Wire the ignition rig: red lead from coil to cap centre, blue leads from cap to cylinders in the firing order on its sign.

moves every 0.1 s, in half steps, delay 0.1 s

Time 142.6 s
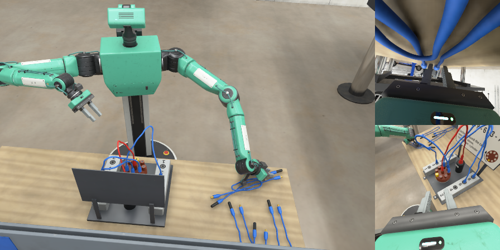C541 R403726518567567468457500410034e280702567 L623801502578556528466500594025e564724567

L521498511
L509498505
hold
L498498502
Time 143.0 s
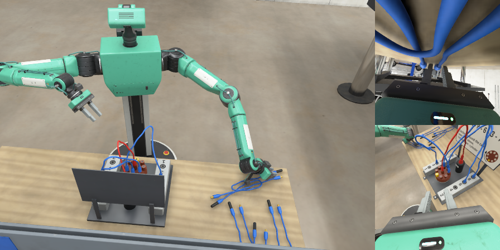C541 R404726518567567468457500410034e280702567 L627801503578556528466500594025e565725568

hold
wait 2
L500498502498500500475
hold
L500496502500500500500
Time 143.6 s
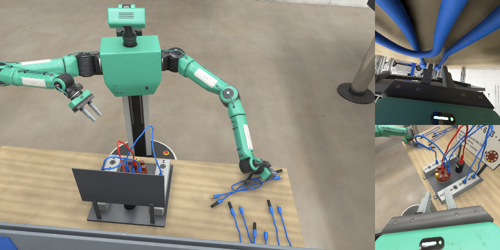C541 R404726518567567468457500410034e280702567 L627801503578557528466500594016e565725568

hold
hold
hold
L498482502498500502500
L496464502497500506500
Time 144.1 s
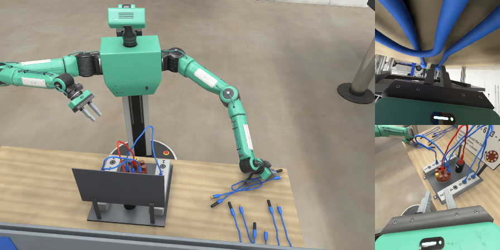C541 R404726518567567468457500410034e280702567 L627801503578557528466500594015e565725568

L494440501497500512500
L488424501494500517500e524446519
L482412496492500519500
L477410493491500521500
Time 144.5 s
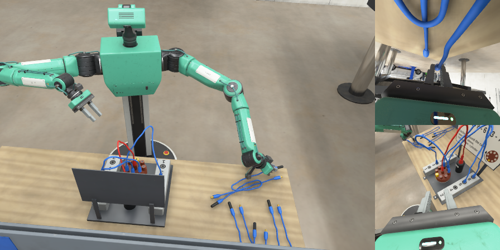C541 R404726518567567468457500410034e280701567 L626790503573563526467500594015e569716572

L471412490493500523500
L467410488493500523500
L465408488491500523500
L467406490491500523500e503458510
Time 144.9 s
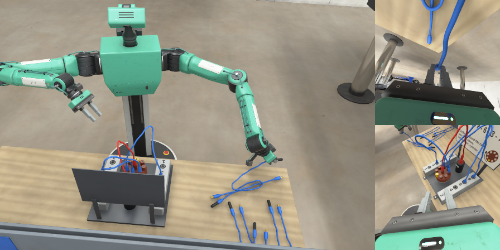C541 R404726518567567468457500410034e280701567 L619769500561577521467500594014e574704579

L467408490491500521500e498456504
L465408490491500521500
L463406488491500521500
L465408490494500519500
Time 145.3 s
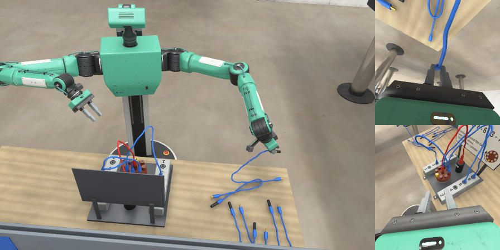C541 R404726518567567468457500410034e280702567 L612750497548586516467501594014e575695581

L467408490494500517500
L465406488494500517500
L465408490494500517500e478462481
L465406490494500515500
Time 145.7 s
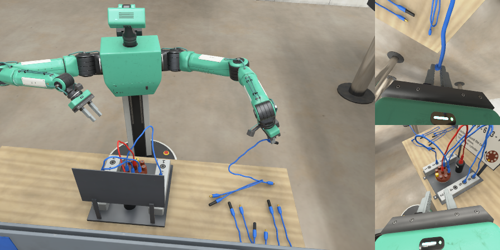C541 R404726518567567468457500410034e280702567 L606733495537592513466500594014e573690580

L467406490494500515500
L467406490494500515500
L465406490494500513500
L465406490495500511500
